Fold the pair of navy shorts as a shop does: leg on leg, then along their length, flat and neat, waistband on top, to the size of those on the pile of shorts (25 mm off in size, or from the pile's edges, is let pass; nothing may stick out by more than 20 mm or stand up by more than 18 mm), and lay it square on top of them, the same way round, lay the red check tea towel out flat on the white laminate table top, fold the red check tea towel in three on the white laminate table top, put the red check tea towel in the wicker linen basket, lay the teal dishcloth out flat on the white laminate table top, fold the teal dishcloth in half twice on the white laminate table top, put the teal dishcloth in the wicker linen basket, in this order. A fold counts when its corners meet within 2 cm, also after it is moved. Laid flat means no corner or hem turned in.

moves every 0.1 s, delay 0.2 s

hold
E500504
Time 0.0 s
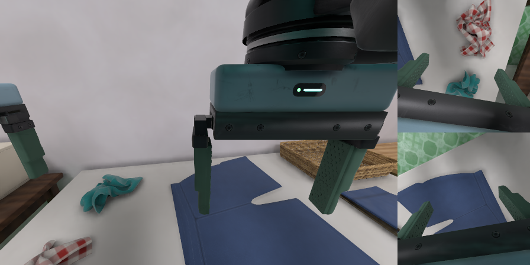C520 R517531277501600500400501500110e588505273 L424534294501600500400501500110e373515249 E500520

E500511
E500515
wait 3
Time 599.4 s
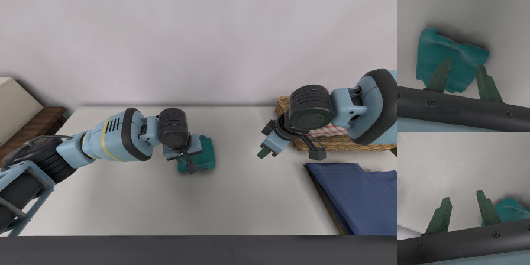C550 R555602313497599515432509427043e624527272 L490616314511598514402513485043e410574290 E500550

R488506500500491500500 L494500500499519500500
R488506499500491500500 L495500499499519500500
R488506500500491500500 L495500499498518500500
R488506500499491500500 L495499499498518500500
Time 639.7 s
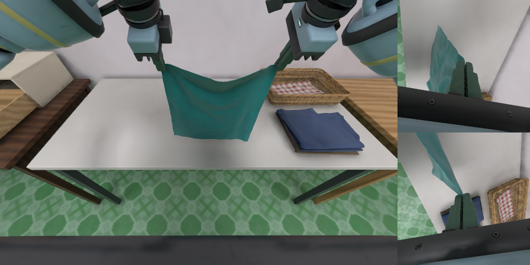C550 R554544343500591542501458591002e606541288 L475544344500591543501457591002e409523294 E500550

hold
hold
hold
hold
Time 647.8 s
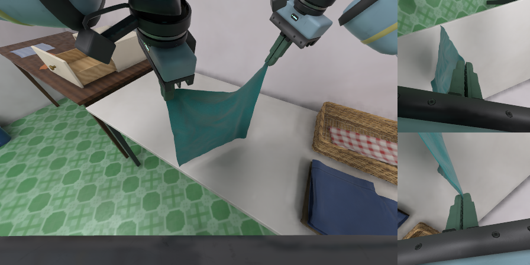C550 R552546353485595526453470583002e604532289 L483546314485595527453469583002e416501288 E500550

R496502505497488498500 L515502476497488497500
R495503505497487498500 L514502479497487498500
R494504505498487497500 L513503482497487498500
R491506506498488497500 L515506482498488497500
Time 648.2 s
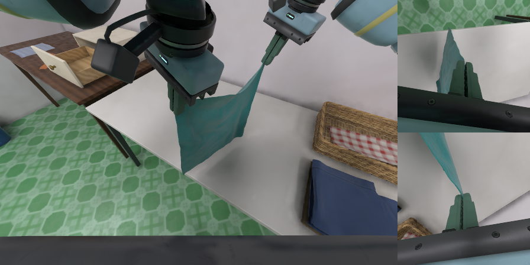C550 R550546355484597518436476573002e600528290 L490546301484597518436476573002e422498287 E500550

R488507508498488497500 L515509482498488497500
R484509510499489497500 L510511487498489497500
R481511512500490498500 L502512495498490498500
R479512513501494498500 L492512504499494499500
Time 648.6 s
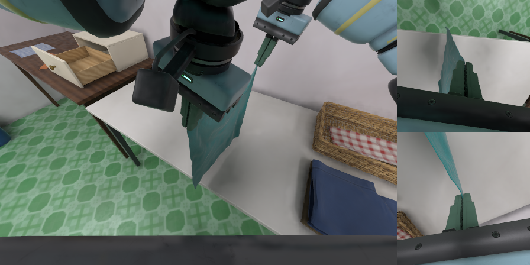C550 R546549358485598512422481560002e593528293 L496549294485598512422481560002e427497288 E500550

R479512514502499498500 L484511510
R478512514503501498500 L479511513
R479512514503501498500 L478512514e478507500
R479512513503500498500 L478512514
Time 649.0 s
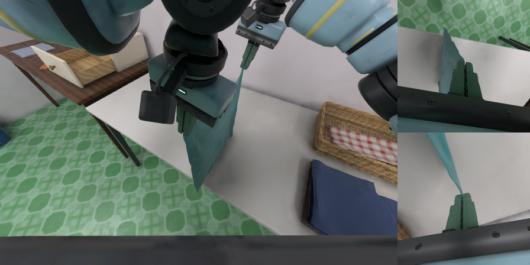C550 R537554364488598512418483555002e583528297 L492554296485598510418483554002e425499289 E500550

R479512513503500498500 L479512514
R479514514503501499500 L479513514
R479513514503501500500 L479513514
R479513513503500500500 L479514513501500501500
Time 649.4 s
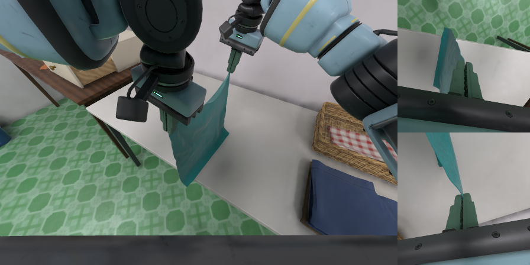C550 R528560370490598517418483554002e573529299 L483560302485598510418483555002e416504289 E500550

R479514513503500499500 L480514513
R480515513503501499500 L480514513501500501500
R480515513504501500500 L480515513501499502500
R481516513504500500500 L480516513e488507497
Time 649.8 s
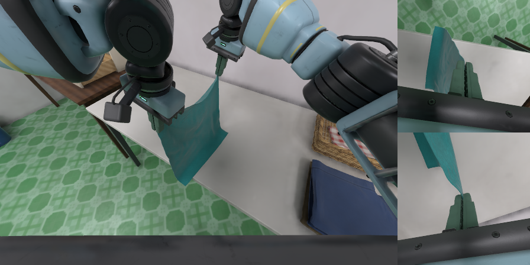C550 R519566376491597521418481554002e562531300 L474566308484598510418481555002e408509289 E500550

R482518512504500500500 L482517512501500502500
R483519511504501501500 L483519511502500503500
R484520511504501502500 L484520511503500503500
R485522510504501502500 L485522510502500503500
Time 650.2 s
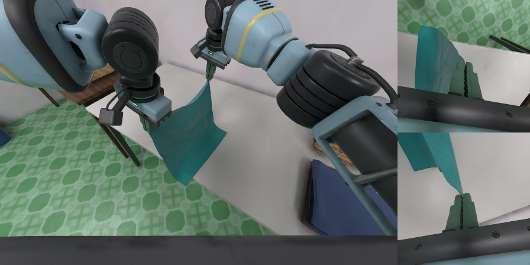C550 R511573381491596526419478554002e550533299 L466573313482598512419478554002e402512288 E500550

R485522509504500502500 L485522510502500503500
R487523509505500503500 L487523509503500504500
R489524508504500504500 L489524507503500504500
R492526507504500504500 L492525505503500505500e503507504
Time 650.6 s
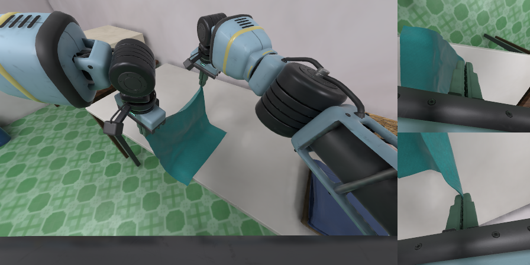C550 R504582385488594531420472553002e541536297 L459583318477596515420472553002e399517288 E500550

R493526505503500504500 L494525504503500505500
R496521503503500504500 L496521503503500504500
R497515502502500503500 L497516502502500503500
R499508501501500502500 L499508501
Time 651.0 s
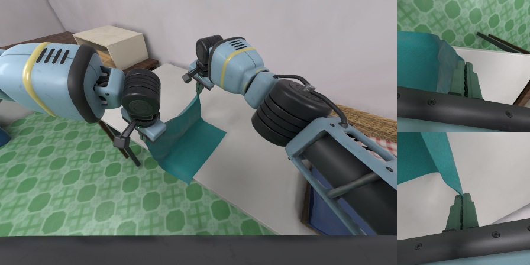C550 R501594388483592536422465552002e541543298 L456594320470594519422465552002e400521290 E500550

hold
hold
R501500500
hold
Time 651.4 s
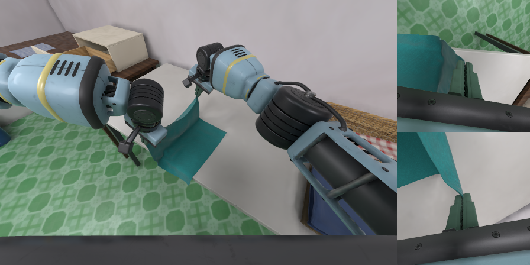C550 R500597388481591538423462551002e544547298 L455597320469593520423463551002e401523291 E500550

hold
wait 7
R503500498500500501500 L502501498501500500500
R507501495 L505501496501500501500
R513503492501500502500 L509502493501500502500
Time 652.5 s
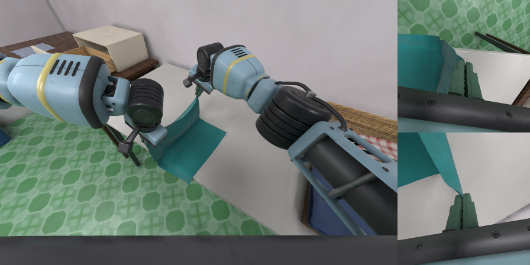C550 R500597388481591538423462551002e544547298 L455597320469593520423463551002e401523291 E500550

R516503489501499503500e546510503 L512503491502500503500
R517504488500499504500 L512504490502500503500
R516503488500499504500 L512503490502500503500
R516505487501499504500 L512505489502500503500
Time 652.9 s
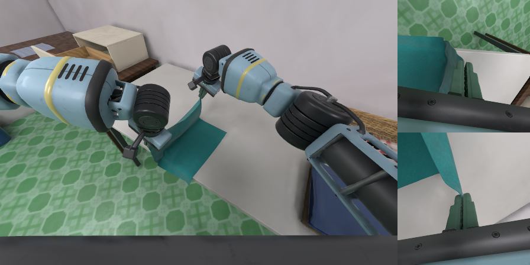C550 R505598385479590539424460551002e560551300 L459598317467592522424460551002e405523293 E500550

R516505487501499504500 L514506489502500503500
R517506488500499504500 L514506489502500503500
R516507489500499505500 L513507489502500503500
R515509489500499505500 L512509490502500504500e524501507
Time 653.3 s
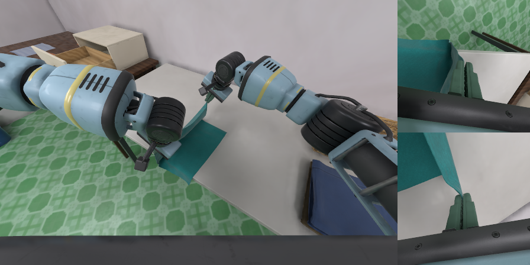C550 R512599379473588539426455549002e575556298 L464600313462589525426455549002e413524296 E500550

R514510489500498506500 L513509490503500504500
R514511490500498506500e524510490 L514509490503500504500
R513511491501498506500e522508489 L513511490503500504500
R513514491501498505500 L513514491503500504500
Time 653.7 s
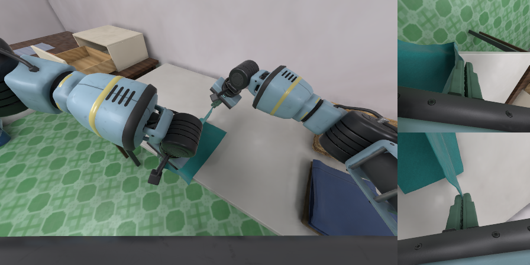C550 R518602374467586539428450548002e587561294 L469602309458587528428450548002e423525298 E500550

R513515492500498505500 L513515491502500504500
R512515492500499505500 L512515492502500504500
R511515493501499505500 L511515493503500504500
R510516494501498506500 L510515493503500504500
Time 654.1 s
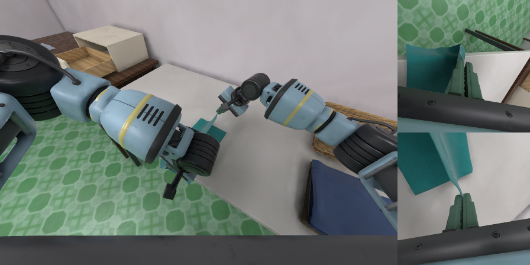C550 R524609370458582538431443545002e596566290 L475609304453582531431443545002e434529300 E500550

R510517494501498506500 L510517494502500504500
R509519494500498505500 L509518495502500503500
R507518495500498505500 L508517495503500503500
R506515497500498504500 L506514496502500503500
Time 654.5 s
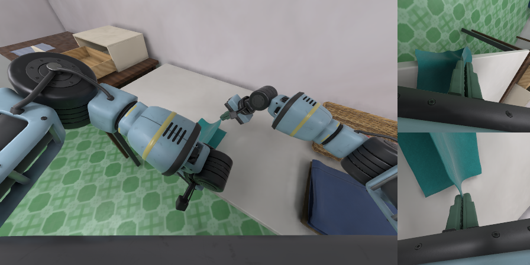C550 R528615367451578538435438543002e602571284 L479615301448578534435438543002e444535301 E500550

R505511498501499503500 L504511497502501502500
R502505499 L502506499
hold
hold
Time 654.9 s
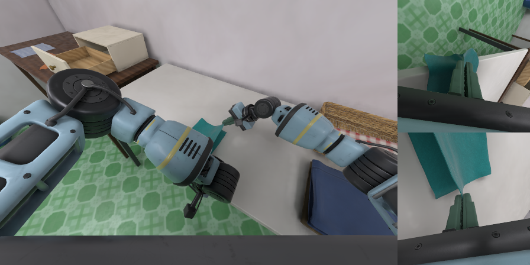C550 R532622365445574537438433541002e604576281 L482622299445575537438433541002e451541300 E500550

hold
R500503499 L500502499500500501500
R500506499500499501500 L501506499
R501509499 L501509499
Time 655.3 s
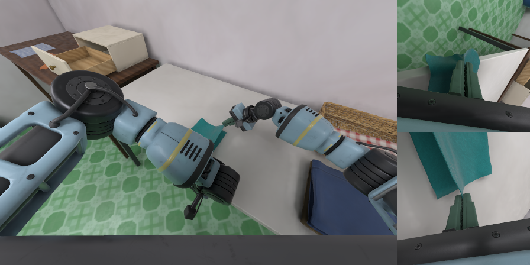C550 R532623365445574538438433541002e604576281 L483623299445574537438433541002e451541300 E500550

R501511500 L501511500
R501513499 L501513500501500501500
R501513499501500501500 L501513499
R501513499e500503499 L502512499
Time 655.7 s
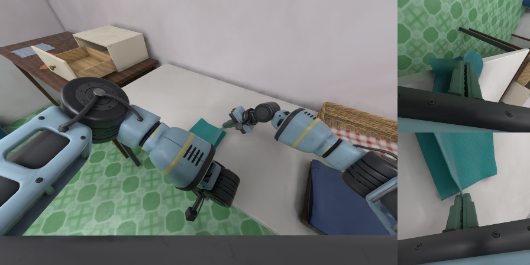C550 R532626365444574537438432541002e604578280 L483626299444574537438433541002e453544300 E500550

R501512500e499502500 L501512499
R501510500 L500510500
R500507499 L501507500
L501504500
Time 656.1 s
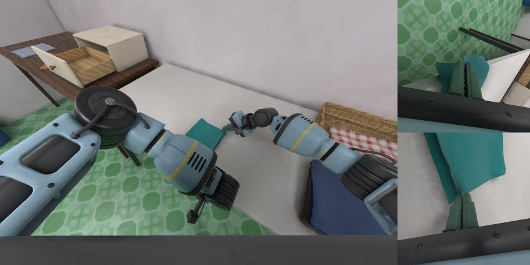C550 R532632365443573538439432540002e603580279 L483631298443573538439432540002e455548299 E500550

R501502500
hold
hold
R500500500
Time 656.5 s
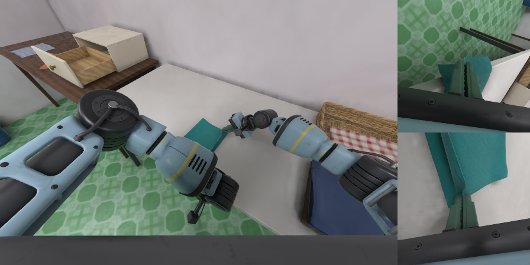C550 R532633364443573538439432540002e603581279 L484634298443573538439432540002e455550299 E500550

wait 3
R502500499500500501500 L502499499501500501500
R503500498 L503499498501500502500
R503500498501500501500 L503500498
R502500499501500502500 L503500498501500501500
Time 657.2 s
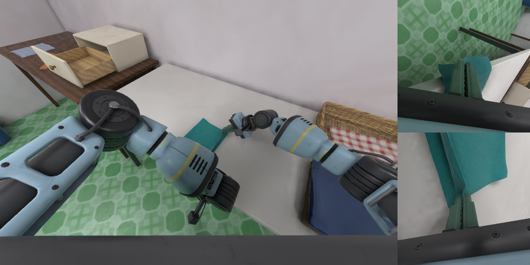C550 R533633364443573538440431540002e603581279 L484633298443572539440431540002e456550299 E500550

R502500499501500502500 L502500498501500501500e508499498
R502500499 L502500499
L501500500500500501500
hold
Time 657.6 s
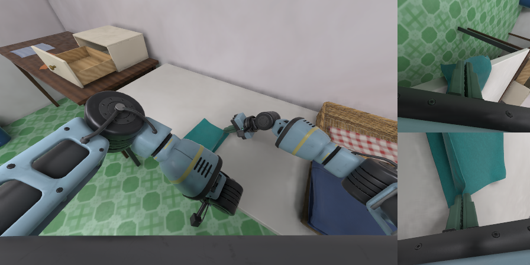C550 R534633364441571539441429539002e605581277 L485633297442571539441430539002e458550298 E500550

hold
hold
R500499500500500500511 L500499500500500500511
R499499500 L499499500
R499498501 L499498501
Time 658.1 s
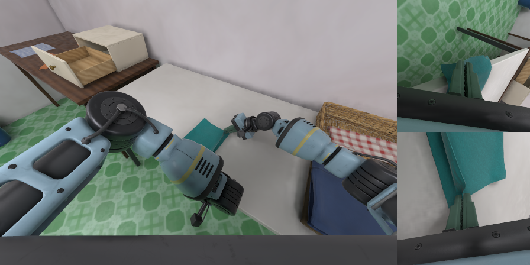C550 R534633363441571539441429539002e605581277 L485633297441571539441429539002e459550298 E500550

L499498501
hold
hold
hold
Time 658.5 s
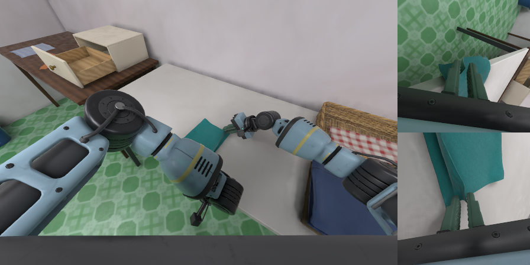C550 R534633364441571539441429539012e605581277 L485633297441571539441429539013e459549298 E500550

R503500498 L503500499
R507500495 L506500497
R513500492 L509500494
R515500490 L511500492
R517497490499500497500 L512497492499500497500
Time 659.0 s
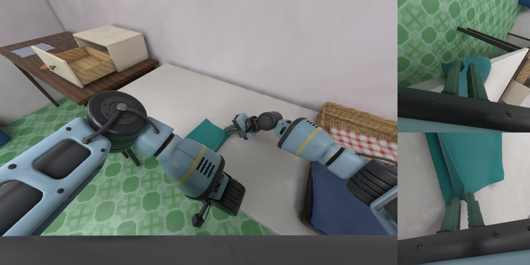C550 R535633363441571539441429539012e606581276 L486633297441571539441429539013e460550298 E500550

R516494490497500495500 L511494493497500494500
R513489491496500493500 L507491496495500493500
R510487492494500492500 L505489498494500492500
R506485495494500491500 L502486501494500491500
